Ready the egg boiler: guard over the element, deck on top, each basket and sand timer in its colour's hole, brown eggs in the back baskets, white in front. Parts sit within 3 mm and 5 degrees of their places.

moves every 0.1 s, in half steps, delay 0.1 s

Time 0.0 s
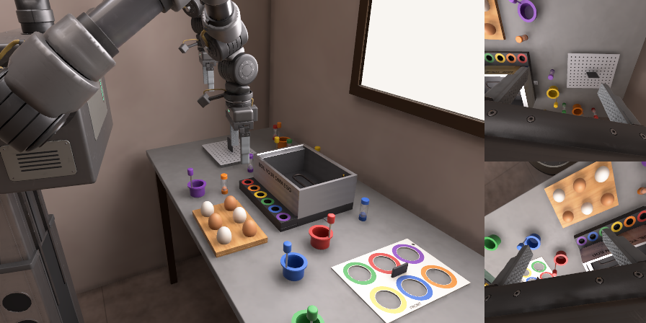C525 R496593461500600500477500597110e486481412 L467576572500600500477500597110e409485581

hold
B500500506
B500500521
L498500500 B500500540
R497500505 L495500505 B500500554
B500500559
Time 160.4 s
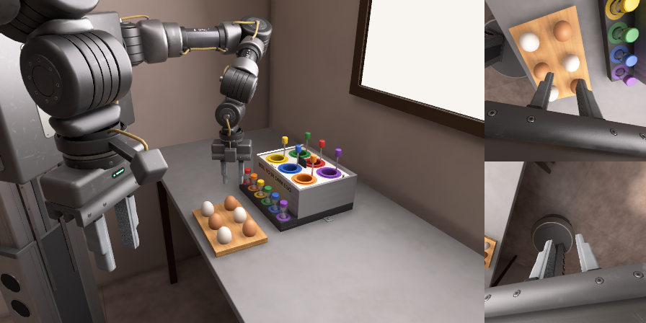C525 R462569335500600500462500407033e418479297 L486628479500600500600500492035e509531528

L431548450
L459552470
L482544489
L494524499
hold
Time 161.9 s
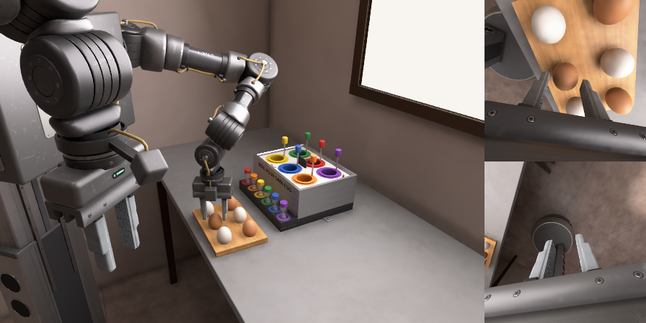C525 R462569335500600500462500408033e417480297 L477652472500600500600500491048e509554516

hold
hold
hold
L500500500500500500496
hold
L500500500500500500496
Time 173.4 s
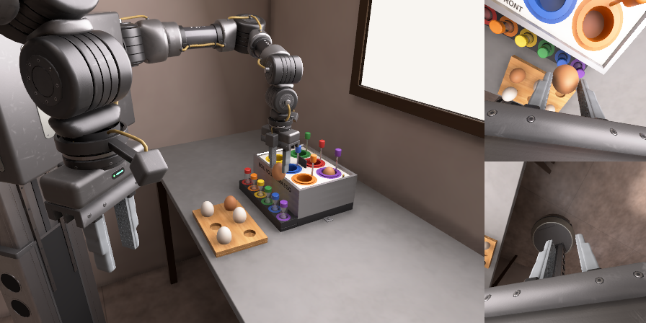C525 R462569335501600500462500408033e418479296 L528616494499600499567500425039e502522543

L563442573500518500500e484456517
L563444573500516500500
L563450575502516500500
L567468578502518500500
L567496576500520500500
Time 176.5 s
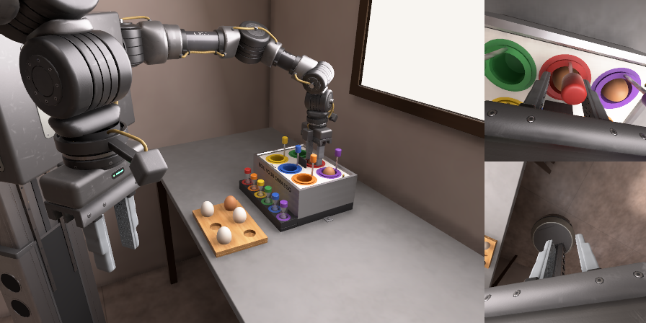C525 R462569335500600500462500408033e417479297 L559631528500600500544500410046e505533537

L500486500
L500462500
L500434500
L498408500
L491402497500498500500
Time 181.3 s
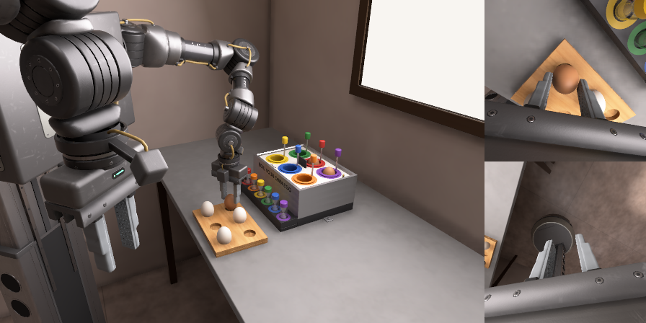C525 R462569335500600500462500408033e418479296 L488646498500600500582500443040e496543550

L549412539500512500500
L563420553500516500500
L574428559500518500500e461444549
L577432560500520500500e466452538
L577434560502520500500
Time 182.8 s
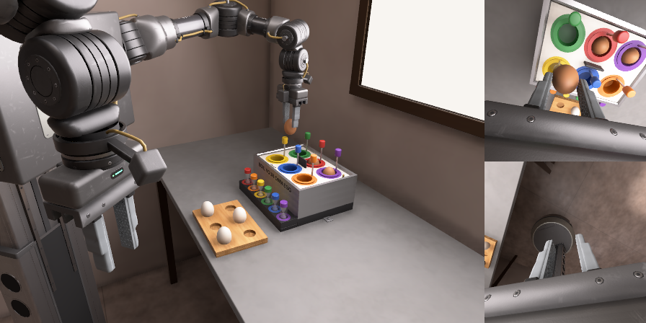C525 R462569335501600500462500408033e417480297 L542604542499600499548500412039e489518559

L530578525
L510556509
L500528502
L498506498500502500500
hold
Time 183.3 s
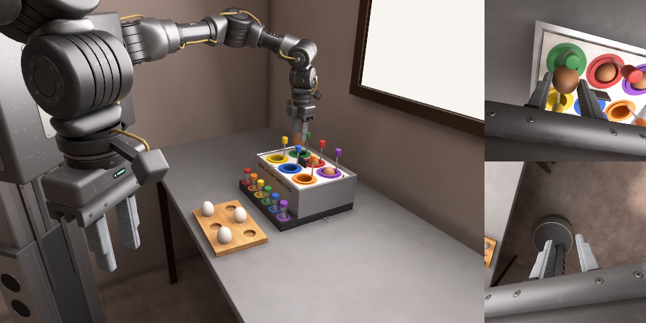C525 R462569335500600500462500407033e417479297 L548617546500600500544500410040e493523556

hold
hold
hold
L507520503
L513540506
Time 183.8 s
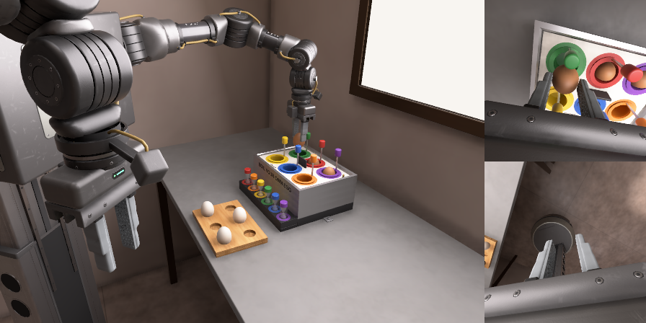C525 R462569335500600500462500407033e418479297 L548618546500600500543500410039e493524555

L511556504
L504556501
L500546500
L498530500
L498514500
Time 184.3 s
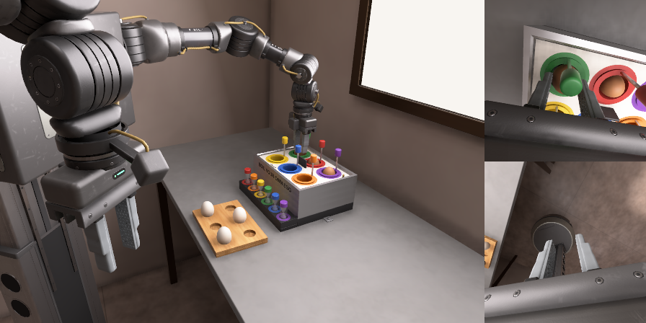C525 R462569335500600500462500407033e417480297 L550631547499600500543500410039e496531551

hold
L500500500
hold
hold
L500500500500500500510
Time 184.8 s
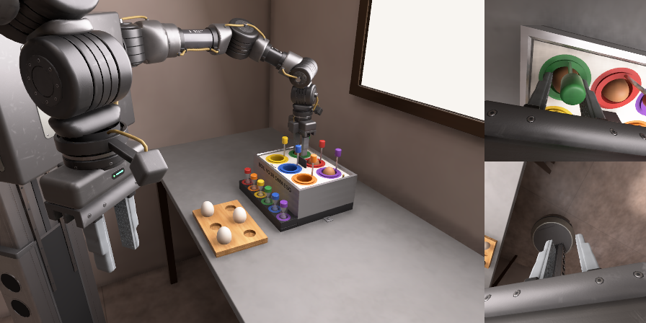C525 R462569335500600500462500408033e417480297 L550631547500600500543500410040e496531551

L500500500500500500506
hold
hold
L500486500
L500460500
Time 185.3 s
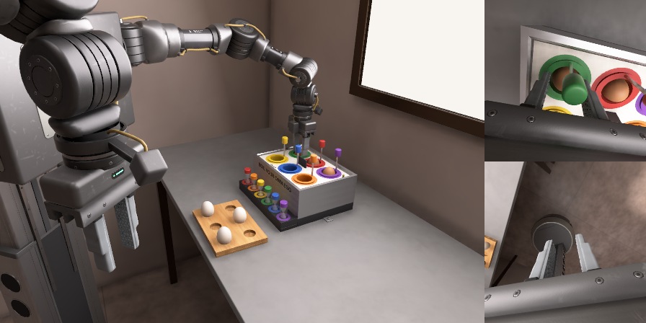C525 R462569335500600500462500408033e417480297 L550629547500600500543500410046e496531551

L500426500
L498400498
L492396491
L482416479
L466450455
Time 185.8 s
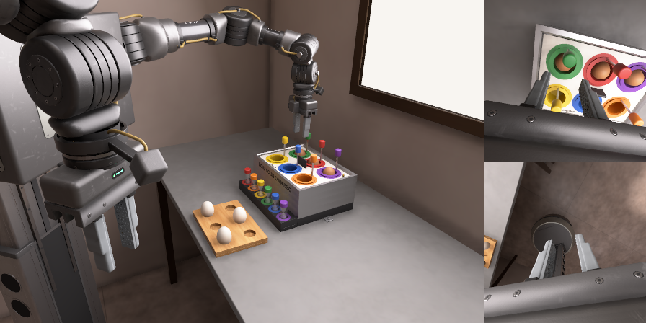C525 R462569335500600500462500408033e418480297 L548609545500600500543500410046e492520556

L450484429
L437508413e484496517
L432520406500500500500
L430524404
L429528402
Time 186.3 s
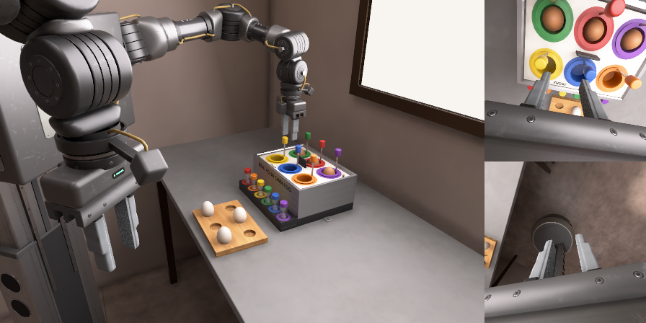C525 R462569335500600500462500408033e417480297 L531610522501600501543500410046e489520559

L430530404
L432532404
L432532404e536510458
L432532406e540510449
L432530406e545512438
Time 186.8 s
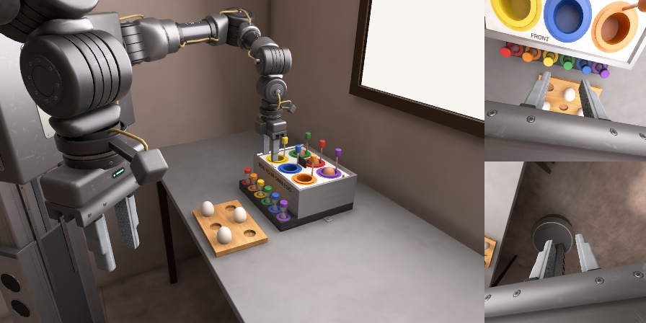C525 R462569335500600500462500407033e418479297 L516617500500600500543500410046e497523551

L432532406
L432530404
L432530406
L432530406
L432530406e540532382
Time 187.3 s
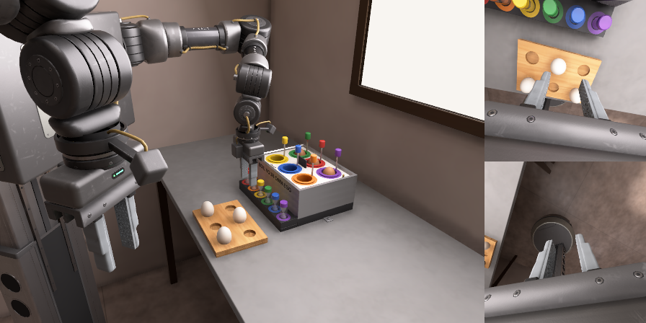C525 R462569335500600500462500407033e418479297 L497626473500600500543500410046e509530528

L434532407e533534377
L437538411e525538378
L448546429
L469550456
L485544480
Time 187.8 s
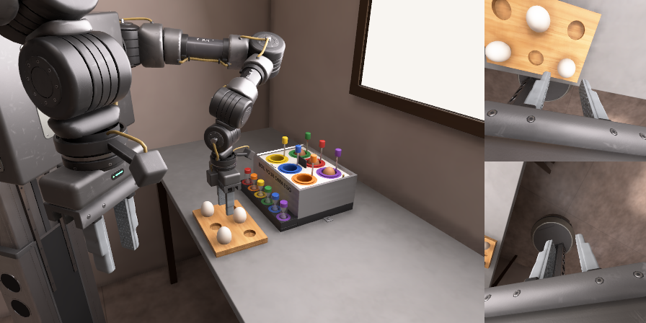C525 R462570334500600500462500408033e418479297 L485636456500600501543501410046e514540502

L495524497
hold
hold
hold
L500532498500500500503
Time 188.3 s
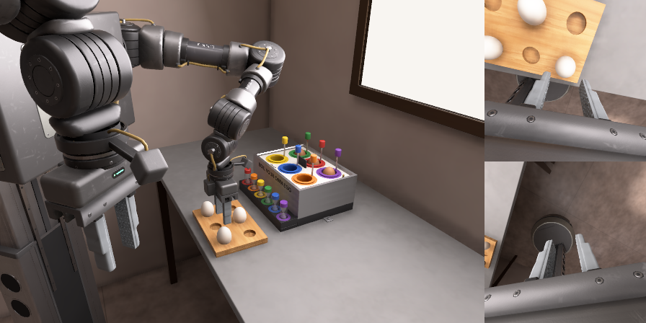C525 R462569335501600500462500407033e418479297 L484639455500600500543500410046e514543501

L500564500
L500572502
L502554502
L500530500
L498510500
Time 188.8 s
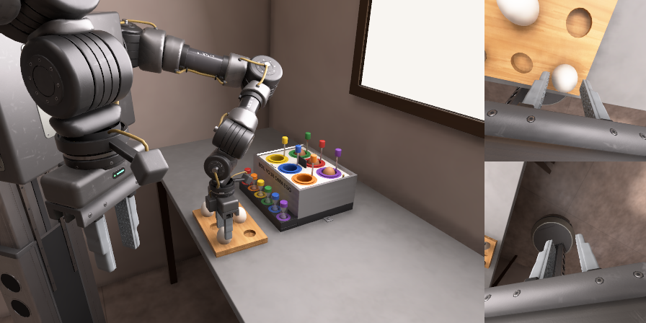C525 R462569335500600500462500408033e417479297 L484653455500600500543500410049e511554501

hold
hold
hold
hold
hold
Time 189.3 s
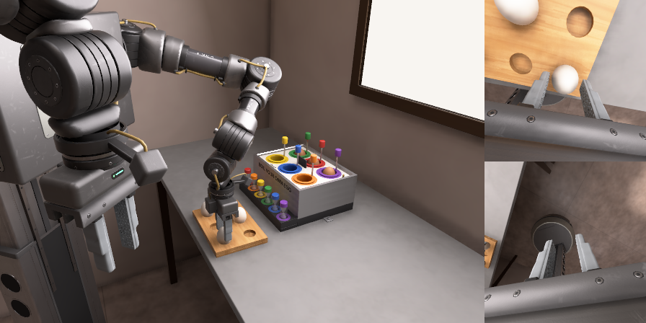C525 R462569335500600500462500408033e418479297 L484652455500600500543500410049e511554502

hold
L500500500500500500496
L500500500
L500500500500500500496
L500500500500500500496
L500500500500500500496
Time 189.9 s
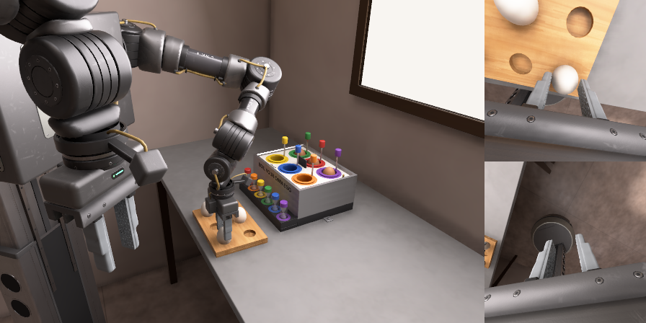C525 R462569335500600500462500407033e418479297 L484652455500600500543500410041e511554502

L500500500500500500496
hold
L500500500500500500496
L500496500
L500474500
L505450503
L523430515e512440522
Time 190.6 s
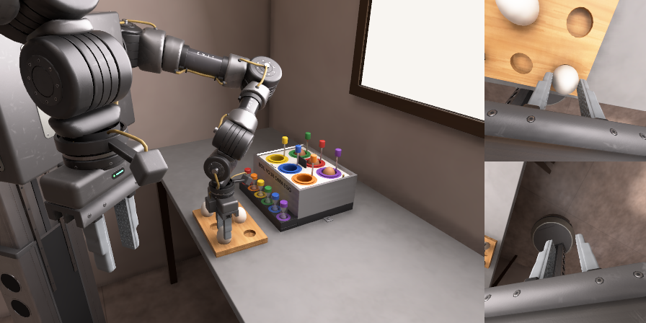C525 R462569335500600500462500408033e418479297 L485648455500600500543500410039e512550502

L542424532500500500500e510424547
L565432548
L580446558
L589454562
L591454562
